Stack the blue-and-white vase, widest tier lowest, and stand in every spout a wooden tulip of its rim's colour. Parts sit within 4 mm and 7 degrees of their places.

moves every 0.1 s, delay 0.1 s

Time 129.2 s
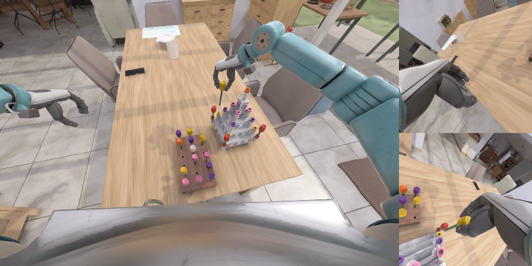C557 R523591371500600500418500557021t514527625i521562626m505563627e590554306 L394590326500600500494500400041t515481624i521425626m504425625e362536236 E498557

R550498514
R550505512t499503500i499500500m499499499
R545512509500500499500t499504500i498499500m498498498e513500492
R539517506t499505499i497498500m498497497e510502494
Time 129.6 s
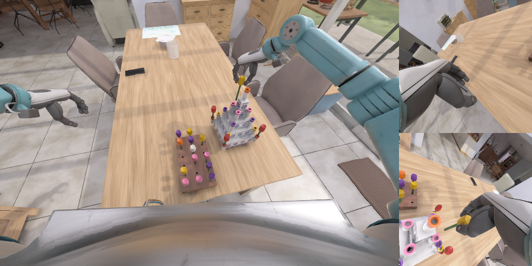C557 R544591377500600500418500557022t515528625i522564626m504565626e596553303 L394590326500600500494500400041t515481624i521425626m504425625e362536236 E498557

R528520505t500508498m499496496e506505495
R518521503t500509497i499496499m501495497
R508518501t501511496i501495498m502494497
R502513501
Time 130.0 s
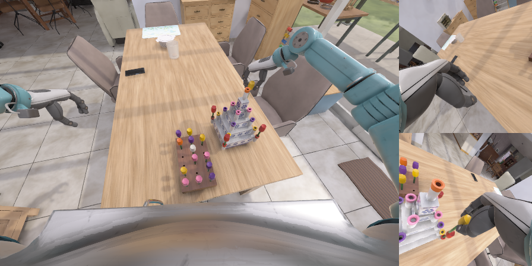C557 R555600378501600500418501557021t515529625i519565626m503565624e599555300 L394590326500600500494500400041t515481624i521425626m504425625e362536236 E498557

R500507500
R500503500
R500501500
hold
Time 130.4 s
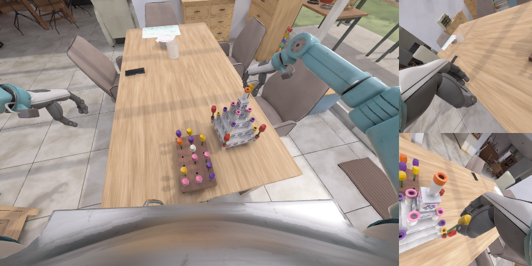C557 R555602379501600500418501557020t515529624i521564625m504565624e599556300 L394590326500600500494500400041t515481624i521425626m504425625e362536236 E498557

hold
hold
R500502501498500502500
R500504501496500504500
R499506501495499505500
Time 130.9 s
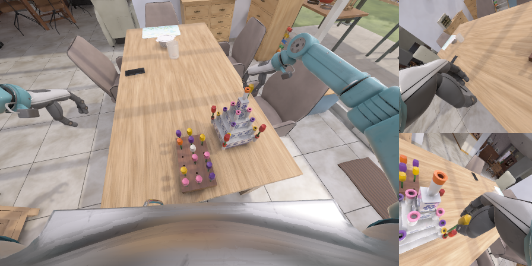C557 R555603379499600498418500557020t515529624i521564625m504565624e598557300 L394590326500600500494500400041t515481624i521425626m504425625e362536236 E498557

R500508501496500504500
R500510500
R500513500
R500518500
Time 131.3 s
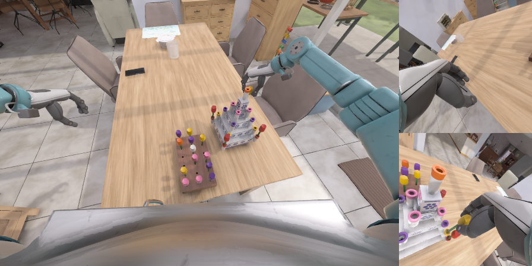C557 R555607379494600493418499557020t515529624i521564625m504565624e595558302 L394590326500600500494500400041t515481624i521425626m504425625e362536236 E498557

R500522500
R500521500
R500518500
R500512500
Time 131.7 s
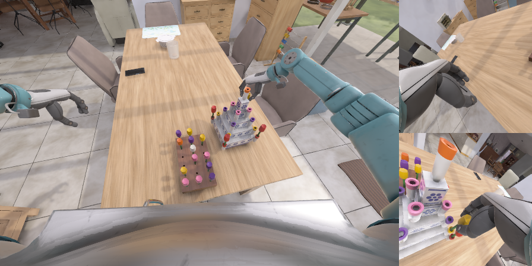C557 R555616379495600493418499557020t515529624i521564625m504565624e593562301 L394590326500600500494500400041t515481624i521425626m504425625e362536236 E498557

R500506500
R500502500
hold
hold
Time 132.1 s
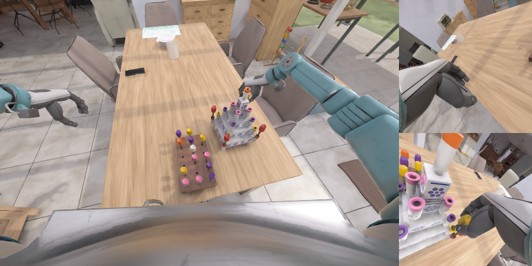C557 R555618379495600493418499557020t515529624i521564625m504565624e592563301 L394590326500600500494500400041t515481624i521425626m504425625e362536236 E498557

hold
hold
R500500500t499501500i500499500m500499501
Rt500501500
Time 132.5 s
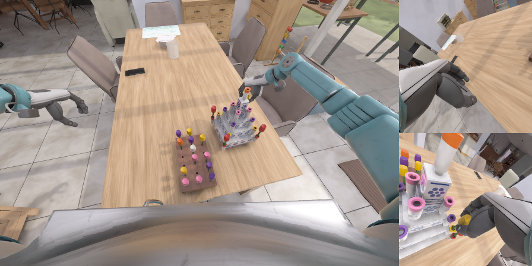C557 R555618379495600493418499557020t515529624i521564625m504565624e592563301 L394590326500600500494500400041t515481624i521425626m504425625e362536236 E498557

R500495500t501500500i500501500m500500499
R500489500t500500499m500501499
R500482500t500499500i500502500m500502499
R499478500t500498500i500502500m500503500
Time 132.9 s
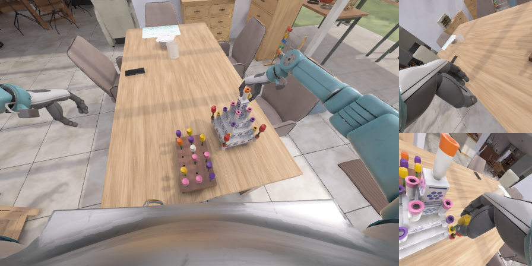C557 R555615379495600493418499557024t515527624i521566625m504566624e593563301 L394590326500600500494500400041t515481624i521425626m504425625e362536236 E498557

R494478501t500495500i500505500m500505500
R487482501t500494500i500506500m500506501
R474486500501499499500m500504501e496492505
R463489499i500503500
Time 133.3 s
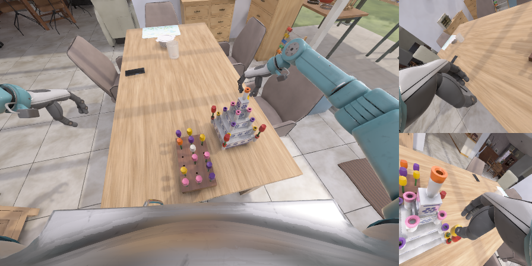C557 R551606379495600494418499557034t515522624i521571625m504572624e594559302 L394590326500600500494500400041t515481624i521425626m504425625e362536236 E498557

R455494496501500499500m500501500
R450498492502500498500
R450504486503500498500
R452509480502500498500
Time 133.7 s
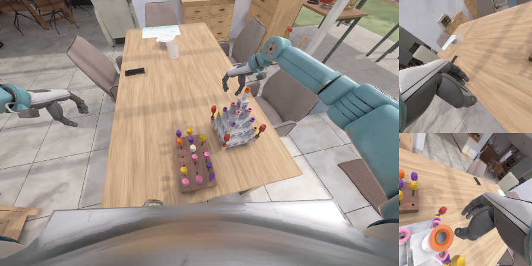C557 R531604377498600496418500557037t515521624i521573625m504573625e589558305 L394590326500600500494500400041t515481624i521425626m504425625e362536236 E498557

R457514473502500499500
R462517468502500499500e500509497
R469521463
R473522461501500500500
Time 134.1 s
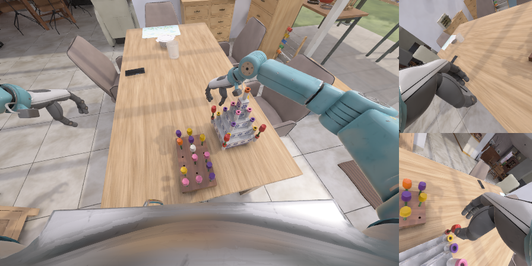C557 R514611364500600499418501557037t515521624i521573625m504573625e587562304 L394590326500600500494500400041t515481624i521425626m504425625e362536236 E498557

R477524459
R480524458500500500500
R484523461
R488523465
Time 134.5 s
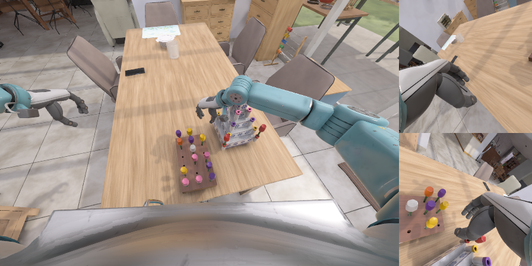C557 R504621347500600500418500557037t515521624i521573625m504573625e588569301 L394590326500600500494500400041t515481624i521425626m504425625e362536236 E498557

R491520473
R493517480
R496514489
R499512495
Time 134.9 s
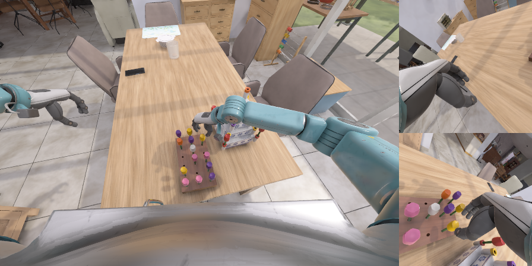C557 R500629336500600500418500557037t515521624i521573625m504573625e588576297 L394590326500600500494500400041t515481624i521425626m504425625e362536236 E498557

R500507499
R500503500
hold
hold
R500505500
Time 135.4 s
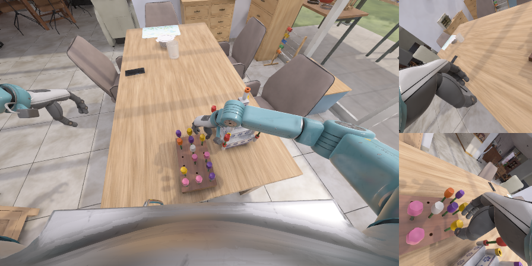C557 R500632335500600500418500557037t515521624i521573625m504573625e588577296 L394590326500600500494500400041t515481624i521425626m504425625e362536236 E498557

R500511500
R500517500
R501518500e498504498
R501515500
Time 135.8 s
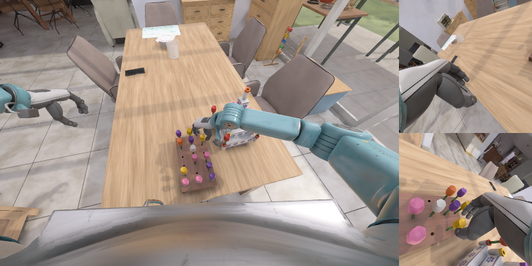C557 R500636335500600500418500557037t515521624i521573625m504573625e587579295 L394590326500600500494500400041t515481624i521425626m504425625e362536236 E498557

R500510501
R500506500
hold
hold
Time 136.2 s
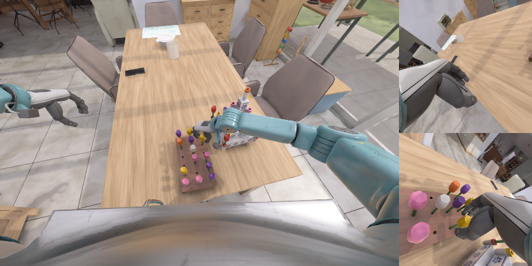C557 R500641335500600500418500557037t515521624i521573625m504573625e586580295 L394590326500600500494500400041t515481624i521425626m504425625e362536236 E498557

hold
Rt501509501i500491500m500490501
hold
Rt501508500i500492500
hold
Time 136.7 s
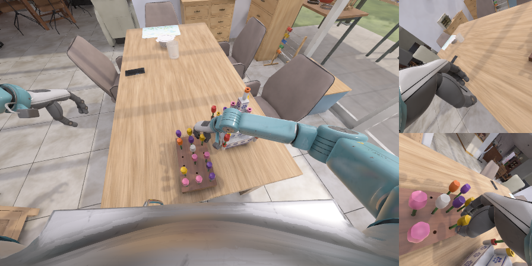C557 R500641335500600500418500557023t516527625i521566626m504565626e587580295 L394590326500600500494500400041t515481624i521425626m504425625e362536236 E498557

Rt500505499i500496500m501498499
Rt501508498i500495499m501497498
Rt501510497i500494498m501496497
Rt501512497i500494498m501496497
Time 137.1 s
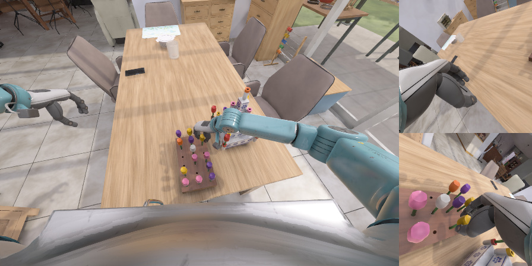C557 R500641335500600500418500557021t516528625i521564626m504564625e587580295 L394590326500600500494500400041t515481624i521425626m504425625e362536236 E498557

Rt500513496i500493497m501495497
Rt500515496m500495498
hold
hold
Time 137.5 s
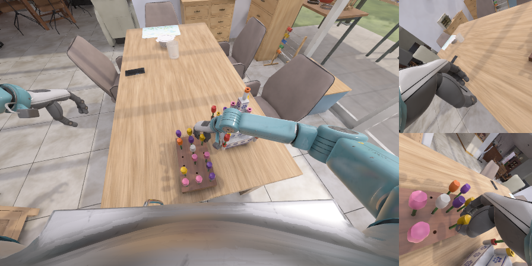C557 R500641335500600500418500557020t516529624i522564625m505564624e587580295 L394590326500600500494500400041t515481624i521425626m504425625e362536236 E498557

R500494500
R500488500
R500479500
R500471500
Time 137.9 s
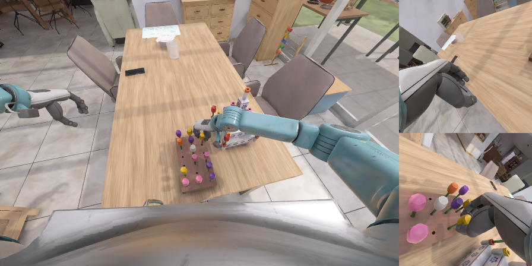C557 R500637335500600500418500557020t516529624i522564625m504564625e587579295 L394590326500600500494500400041t515481624i521425626m504425625e362536236 E498557

R504465501
R510462503
R521462506
R530463508
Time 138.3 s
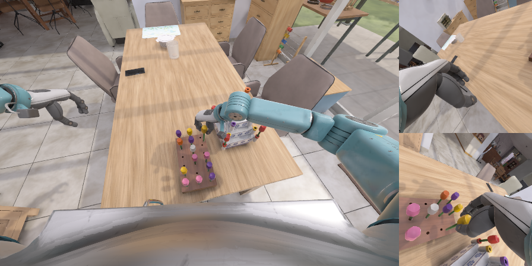C557 R504622336500600500418500557020t516529624i522564625m504564625e591573297 L394590326500600500494500400041t515481624i521425626m504425625e362536236 E498557

R538467506
R541471503e532475488
R539475499
R533478496
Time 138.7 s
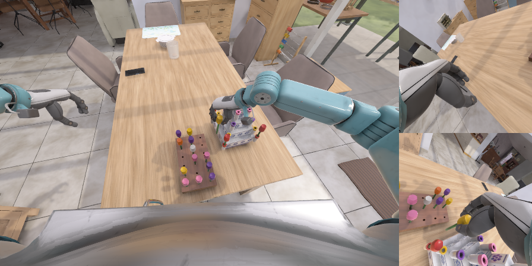C557 R520608338500600500418500557020t516529624i522564625m504564625e603563294 L394590326500600500494500400041t515481624i521425626m504425625e362536236 E498557

R525482495499500499500
R518485495
R512491497
R507496499
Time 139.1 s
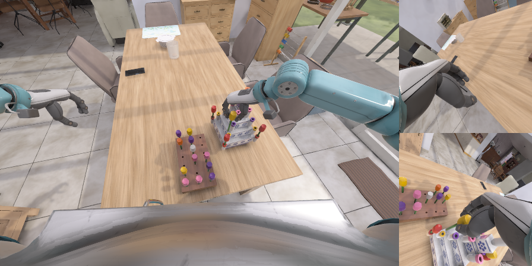C557 R530601336501600500418501557020t516529624i522564625m504564625e612557288 L394590326500600500494500400041t515481624i521425626m504425625e362536236 E498557

R503502500
R501507500
R500507500
hold
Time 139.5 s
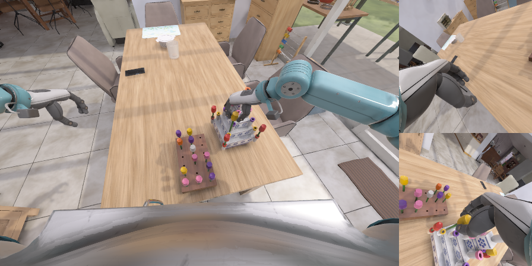C557 R531602336501600499418501557020t516529624i522564625m504564625e613557287 L394590326500600500494500400041t515481624i521425626m504425625e362536236 E498557

hold
hold
R501504500
R502509499499500501500
R502512499
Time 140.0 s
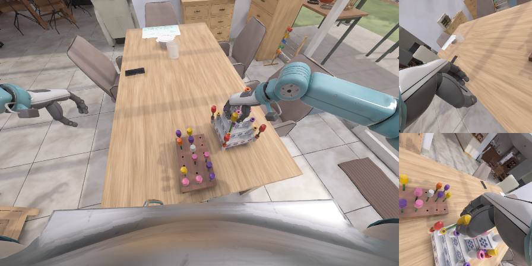C557 R532604336501600499418501557020t516529624i522564625m504564625e613558287 L394590326500600500494500400041t515481624i521425626m504425625e362536236 E498557

R501514500
R500520500
R500523500
R500523500
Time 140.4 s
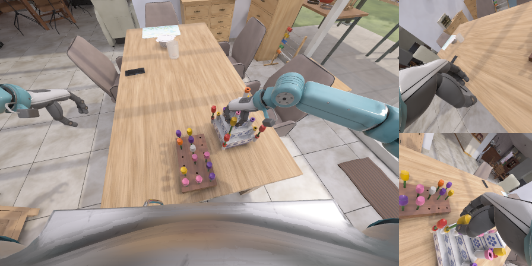C557 R532611336500600498418501557020t516529624i522564625m504564625e613560286 L394590326500600500494500400041t515481624i521425626m504425625e362536236 E498557

R500519500
R500513500
R500507500
hold
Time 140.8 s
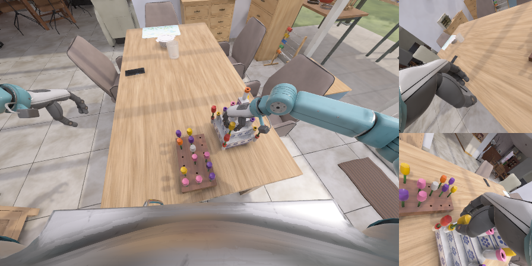C557 R532618336500600498418501557020t516529624i522564625m504564625e612564285 L394590326500600500494500400041t515481624i521425626m504425625e362536236 E498557

R500501500
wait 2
Rt498501500i499499500m500499500
R500499500t499500500i500499500
R500494500t501500500i500501500m500501500
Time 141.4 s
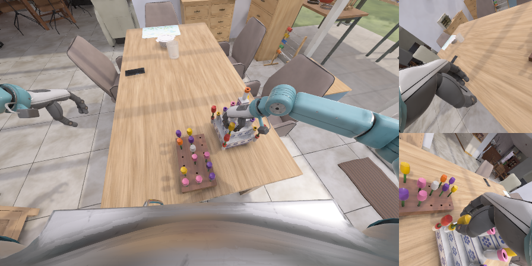C557 R532618336500600498418501557020t516529624i522564625m504564625e612564285 L394590326500600500494500400041t515481624i521425626m504425625e362536236 E498557

R500487500t501500500
R500482500t501499500i500502500m500502500
R499480500t500498500i500502500m500503500
R494481500t500494500i500506500m500506500
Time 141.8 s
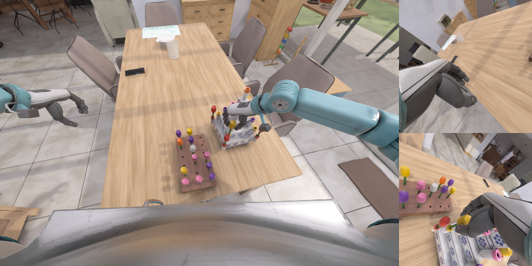C557 R532614336500600499418501557024t516527625i522566625m504566625e613562285 L394590326500600500494500400041t515481624i521425626m504425625e362536236 E498557

R486485501t499494500i500506500m500506500
R474491504e483500518
R463498507e473504524
R455509509501500500500i499501500m500501500
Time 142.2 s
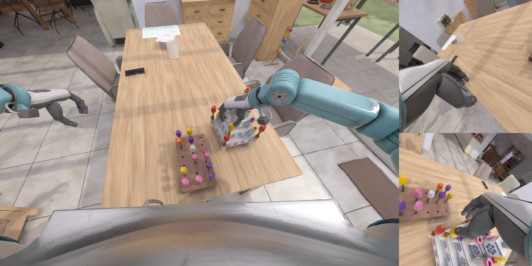C557 R526607337500600498418501557036t516521625i522572625m504572625e609561290 L394590326500600500494500400041t515481624i521425626m504425625e362536236 E498557

R451518511
R451524511501500500500
R453527510
R456528508
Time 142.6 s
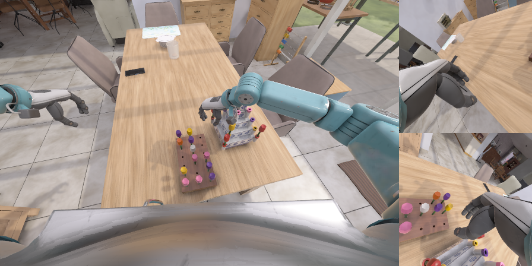C557 R505614341500600499418501557037t516521625i521573625m504573625e592567300 L394590326500600500494500400041t515481624i521425626m504425625e362536236 E498557

R459528506
R467526504
R476523503
R487519501
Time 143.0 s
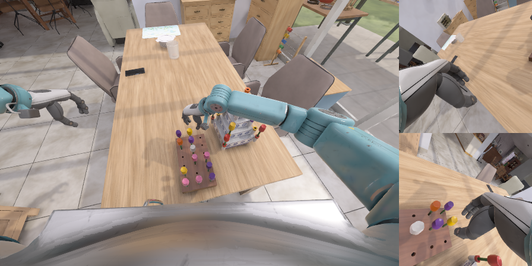C557 R488625344500600499418501557037t516521625i521573625m504573625e575574303 L394590326500600500494500400041t515481624i521425626m504425625e362536236 E498557

R495514500
R499508500
R500504500
Re501497502
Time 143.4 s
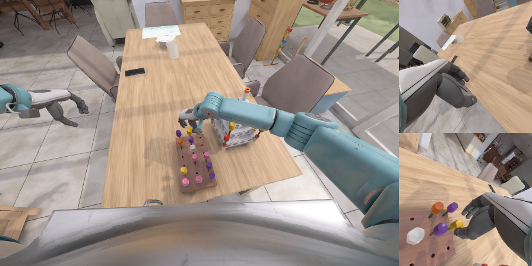C557 R485632344500600500418500557037t516520625i521573625m504573625e571577302 L394590326500600500494500400041t515481624i521425626m504425625e362536236 E498557

hold
hold
hold
R500505500
